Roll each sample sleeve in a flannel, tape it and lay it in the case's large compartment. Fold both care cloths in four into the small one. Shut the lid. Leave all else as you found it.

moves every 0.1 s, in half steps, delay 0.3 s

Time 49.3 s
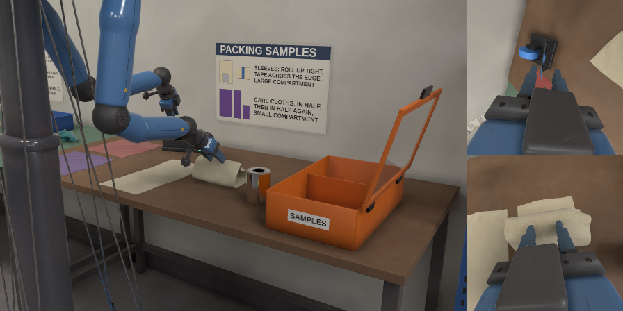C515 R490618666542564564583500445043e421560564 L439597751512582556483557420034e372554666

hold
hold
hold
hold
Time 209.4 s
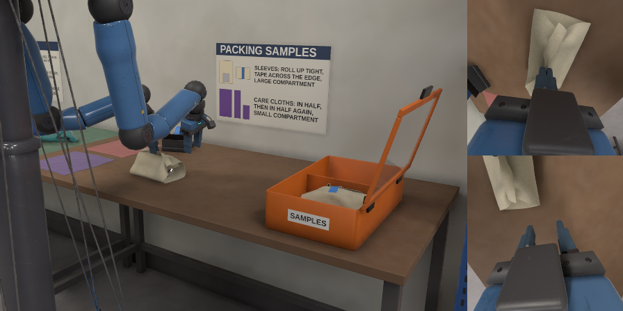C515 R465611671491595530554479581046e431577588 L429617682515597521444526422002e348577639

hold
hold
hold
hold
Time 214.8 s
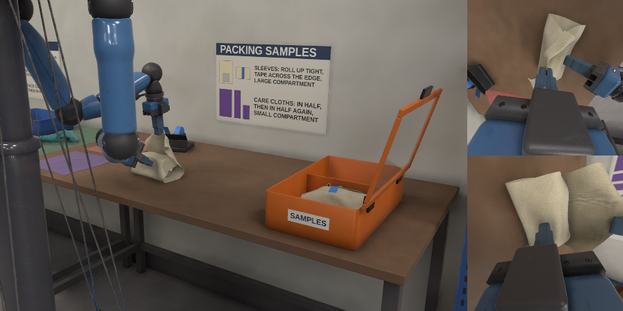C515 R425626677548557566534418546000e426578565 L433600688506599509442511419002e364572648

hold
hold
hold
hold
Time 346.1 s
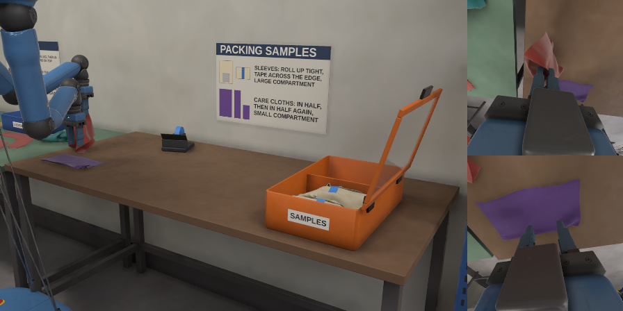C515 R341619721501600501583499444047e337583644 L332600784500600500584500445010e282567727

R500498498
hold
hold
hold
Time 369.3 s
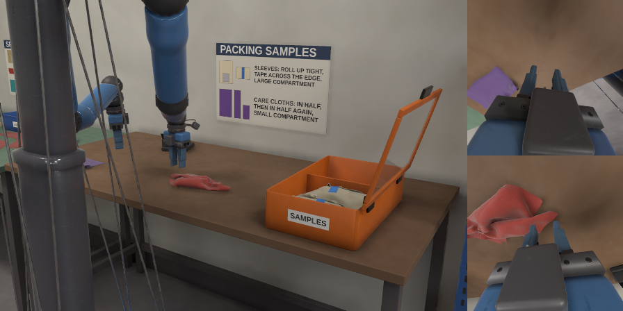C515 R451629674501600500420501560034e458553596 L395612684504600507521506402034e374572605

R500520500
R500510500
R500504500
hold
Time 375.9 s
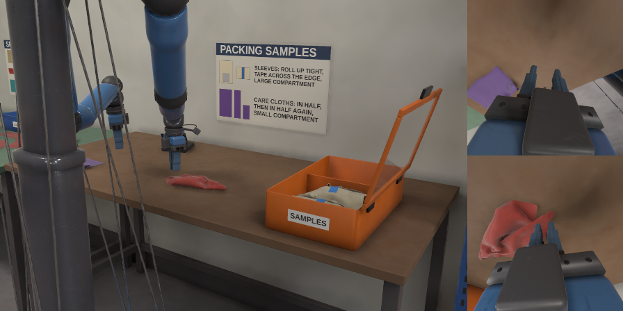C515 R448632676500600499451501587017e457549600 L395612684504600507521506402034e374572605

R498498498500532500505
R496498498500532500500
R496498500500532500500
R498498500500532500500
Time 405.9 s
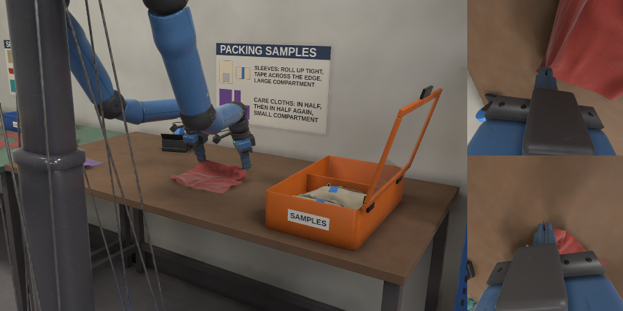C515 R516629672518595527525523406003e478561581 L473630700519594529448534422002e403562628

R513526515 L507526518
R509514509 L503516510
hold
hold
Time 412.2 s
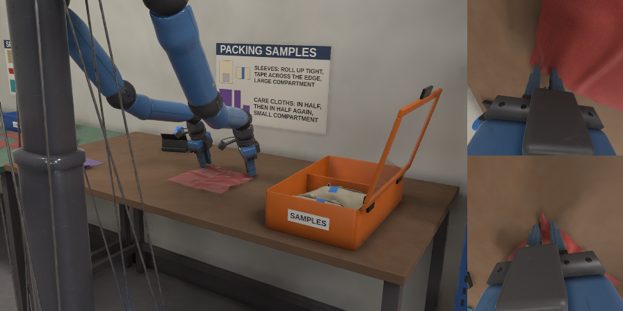C515 R521636677518595526524521405027e483554591 L476636706518594528448533421028e411555636

R504464498496492500500 L498462502496500504500
R502476496496478500500 L496476500
R502484496494470498500 L498482500496500502500
R502486498494468496500 L496484498496500502500
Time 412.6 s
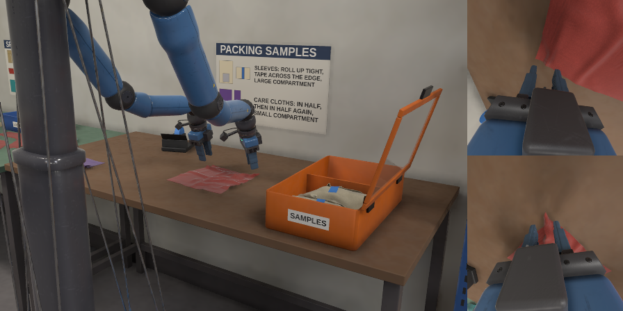C515 R522627677517596524525520405034e483554590 L476628706517595526448531421034e410556636

R500484498496466496503 L496482498498500502503
R498486496496466498500 L494486498496500504500
R498486496496468498500 L494486496
R498486494494468496500 L494486496496500502500
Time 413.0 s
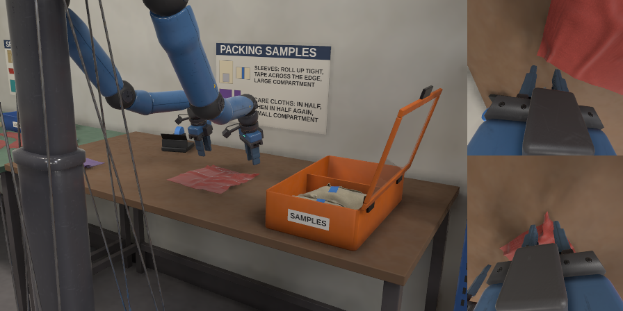C515 R523623676514596524546515413034e484554590 L475623706515596523447527420034e410555637

R498488494494468496500 L494488494496500502500
R498490494494468498500 L494486494498500502500
R499488492496468498500 L492488494498500504500
R497488490496468498500 L490490493496500504500
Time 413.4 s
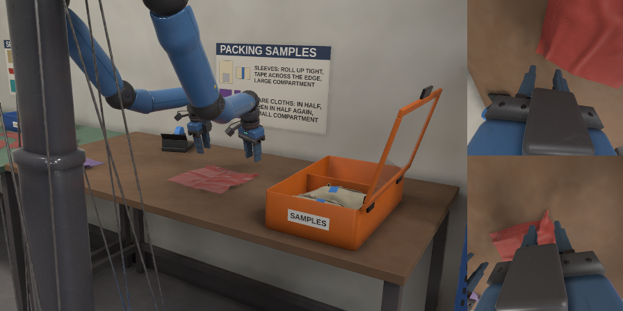C515 R522620675510597523567511427037e484555589 L474620705513597520447524419037e410555637

R495490490494468498500 L491488491496500502500
R495490492494468496500 L491488489496500502500
R497490492496466496503 L491490489496500502503
R495492488496466498500 L491490491496500502500
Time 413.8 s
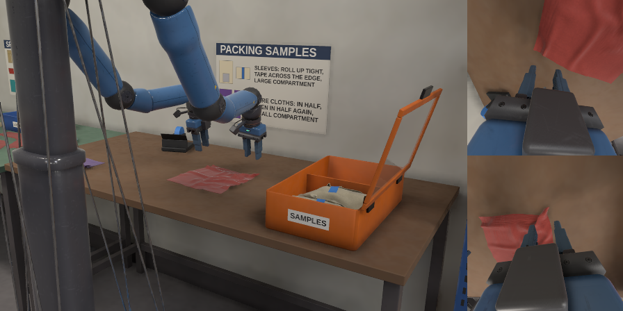C515 R522618673506597522584507446037e485555588 L472618704511598517446521418037e410556637

R495492488494468498500 L489492489496500504500
R495492488494468496500 L489492487
R493492486496468496500 L489492485498500502500
R491492485496468498500 L487492485496500502500
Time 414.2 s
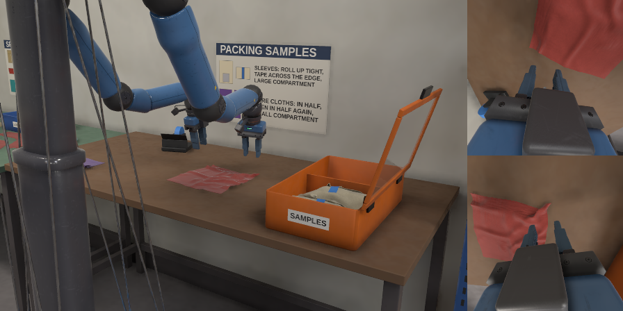C515 R521616671503598519595503469040e485556587 L470616701510598515446518418037e408556636

R491492485494468498500 L487492485496500502500
R493492486494468496500 L487494485496500504500
R493494484496468496500 L487494483
R491496483496468498500 L485496481496500502500
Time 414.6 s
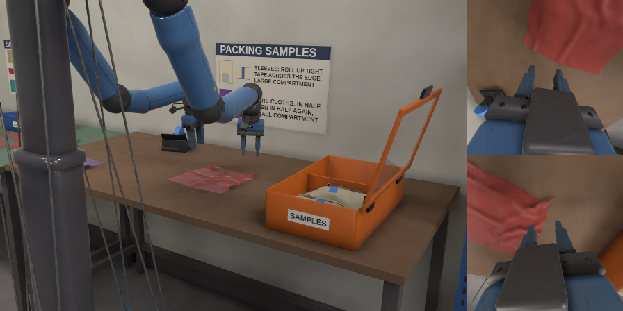C515 R519615668501599517600500493040e484556586 L467614698508599512445515417040e407558634

R489496481494468498500 L485496481496500502503
R489494481494468498500 L485494481496498504500
R489494481496468496503 L483496479
R489496479496468496500 L483498481498500502500
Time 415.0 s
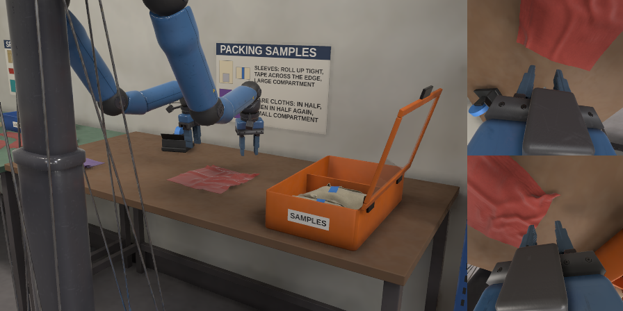C515 R517613665500599513598497519040e484558585 L464613694506599509445511417040e405560632

R487498479494468498500 L481498479496502502500
R487496479494468498500 L481498477496500504500
R487496479494466496500 L481498477496500504500
R485498477496466496500 L482500475496500502500
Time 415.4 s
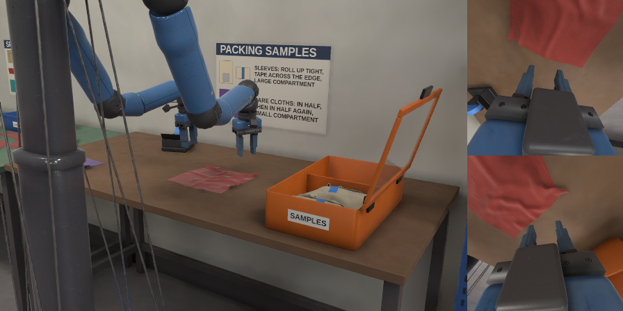C515 R515612660500600510590496543043e482559582 L461612690505600507445508417043e402561630

R486498475496468498500 L483500481
R486498475494468498500 L493498492
R486498475494468498500
R486500475494468496500
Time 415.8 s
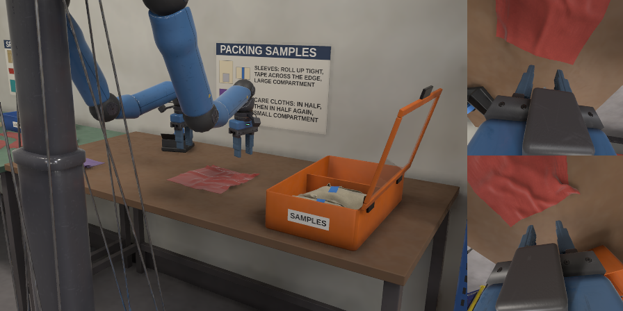C515 R512612655501600506576496565043e480561579 L456612685503600504445505416043e399564626

R487500479496476498500
R493500490498488500500 L500500500
hold
hold
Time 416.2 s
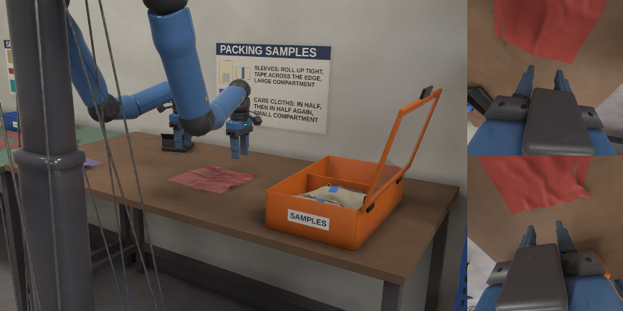C515 R508612650502600502558497581043e478563576 L456612684503600504445505416043e399564626

hold
R495532520 L516532507498502502500
R488566537 L531564512498504502500
R487574539498500502500 L533572514498504502500
R490566535 L531566514498504500500
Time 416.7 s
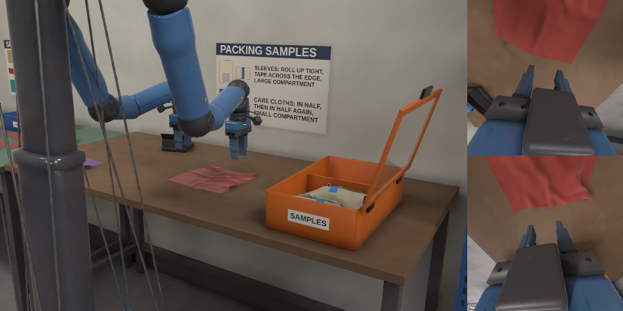C515 R508612649502600502556497583043e477564575 L456612684503600504445505416043e399564626

R490556531 L527558510500506500500
R490548523500500500500 L520548507500506500500
R493540516498500502500 L514536505498504500500
R496532508 L508530503498504500500
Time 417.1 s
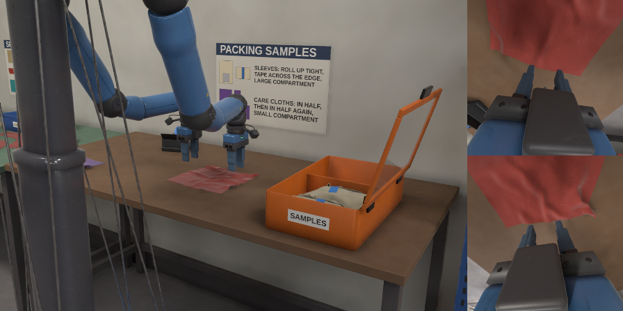C515 R506627657501600500556499583043e478560582 L463627687501600502443502418043e405560631

R498524504 L504524500
R498518502 L502518500
R500512500 L500514500
R500508498 L500508500
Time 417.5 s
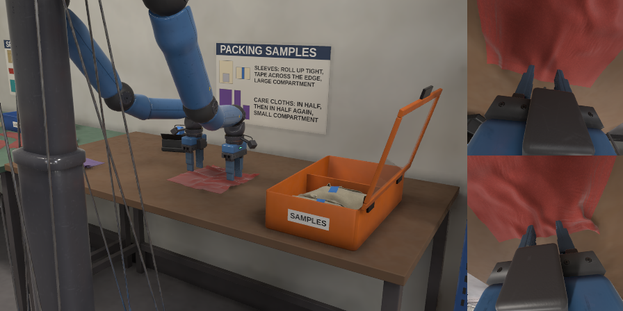C515 R504636661500600499556501583043e479556588 L466636688501600500440501420043e410556635

L498504498
hold
R500502500 L500502500
R500502500
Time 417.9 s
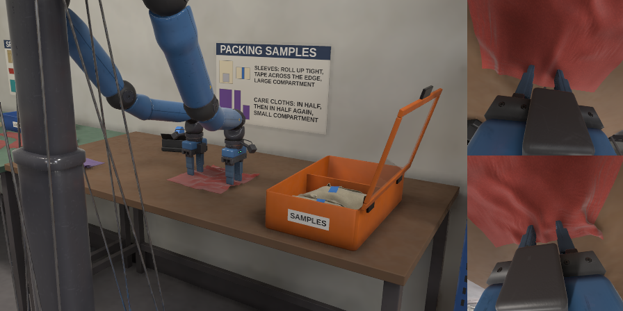C515 R504639661500600499556500583043e480555590 L466639688501600500439501420043e411555636

hold
R500502500500500500494 L500502500500500500493
hold
R500502500500500500494
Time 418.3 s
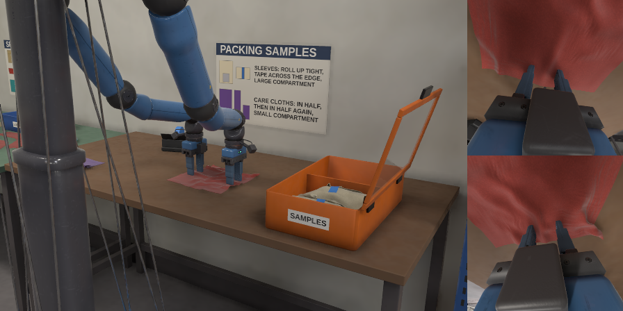C515 R504639661500600500556500583043e480555590 L466639688501600500439501420043e411555636

L500502500500500500504
hold
hold
R500502500498500500493 L500502500500500500494
hold
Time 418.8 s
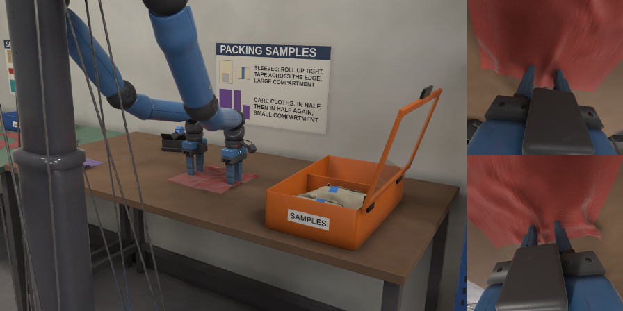C515 R504639661500600500556500583037e480555590 L466639688501600500439501420036e411555636

L500502500500500500493
hold
hold
hold
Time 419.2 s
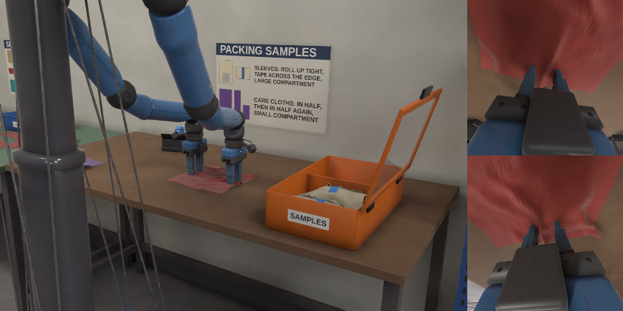C515 R504639661500600499556501583030e480555590 L466639688500600500439501421037e411555636

R500502498500500500494 L500502500500500500493
hold
hold
hold
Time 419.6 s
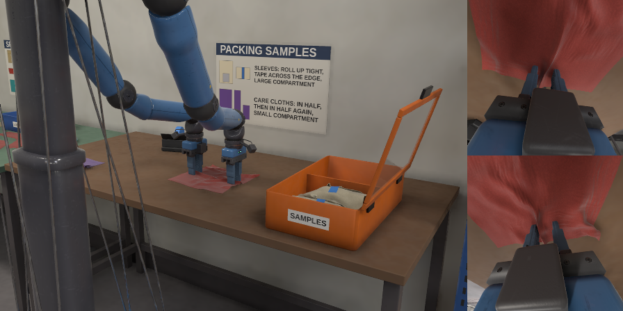C515 R504639661501600499556500583025e480555590 L466639688500600500439501421024e411555636

R500502500500500500493 L500502500500500500494
hold
hold
hold
R500502498500500500494 L500502500500500500494
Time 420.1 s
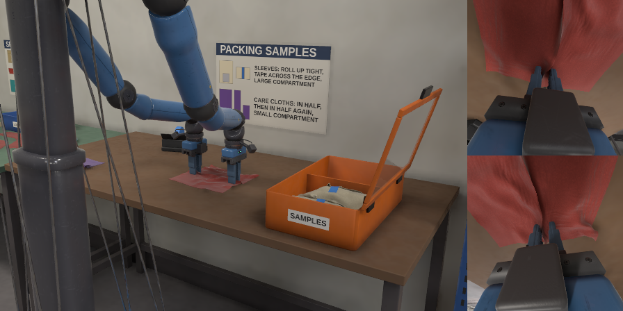C515 R504639661501600499556500583017e480555590 L466639688500600500439501420017e411555636

hold
hold
R500502500500500502496 L500502500500500500496
hold
hold
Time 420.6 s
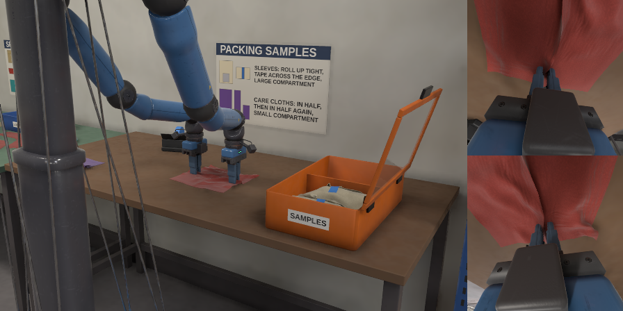C515 R504639661501600500556500583012e480556589 L466639688500600501439501420012e411555636

R500502500498500500495 L498502500500500500495
hold
hold
L500502500
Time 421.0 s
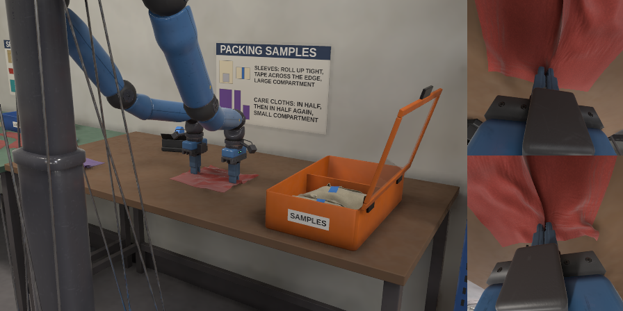C515 R504639661500600500556500583006e480555590 L466639688500600501439501420006e411555636

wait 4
R500486500500502500500 L500486500
R500470500 L500470500500498500500
R500462500500502500500 L498462500
R500462500500502500500 L498462498500498500500
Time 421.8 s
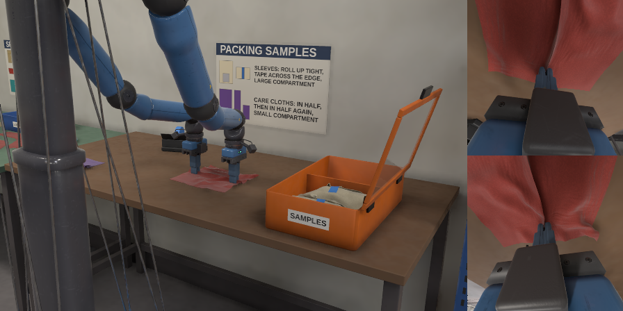C515 R504639661500600499556501583002e480555590 L466639688500600501439501420002e411555636

R500460500500502500500 L500460498500496500500
R500458500500502500500 L500460498
R500458500500502500500 L500458500
R500458500500502500500 L500456500500498500500
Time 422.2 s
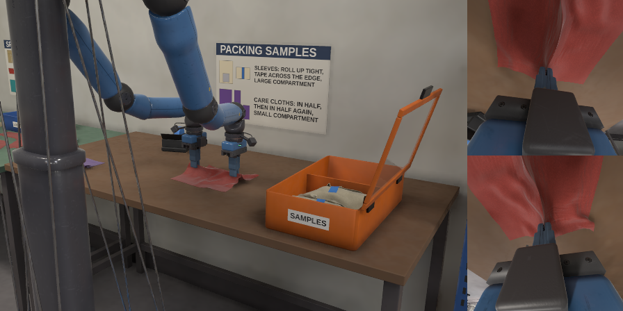C515 R504632661500600499557501582002e479557588 L466632688501600501441501420002e409557634

R500454498502504498500 L502452500502500498500
R500448498506506494500 L502448500506504496500
R498444496506506494500 L502444500506506494500
R498444494506506494500 L504444500506506494500
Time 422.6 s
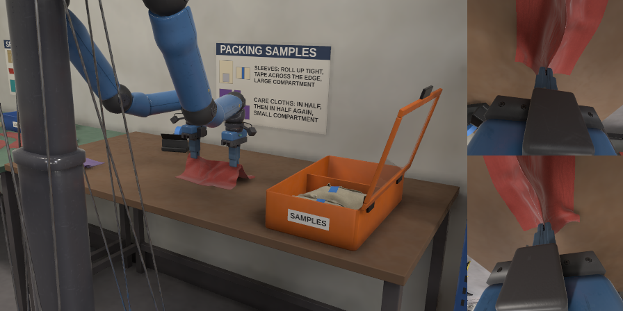C515 R504623661500600500559500581002e478558586 L466622688501600501442501418002e408558633

R498452494506506494500 L506452502506506494500
R499466492506506494500 L508466504506508494500
R499478490506514494500 L512478503506514494500
R499488484506520492500 L516488501506520494500
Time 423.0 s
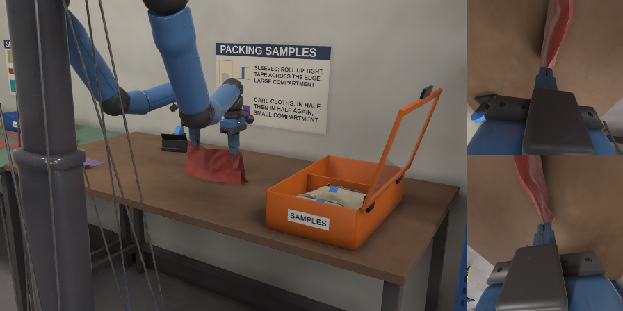C515 R504610660504600504562494578002e477560582 L467610688505600506439507421002e406559631

R501492478506522492500 L522492499506522494500
R504492472504522492500 L528492496506522492500
R504494468504522492500 L534492494506522492500
R504496468506522494500 L536494494506522492500
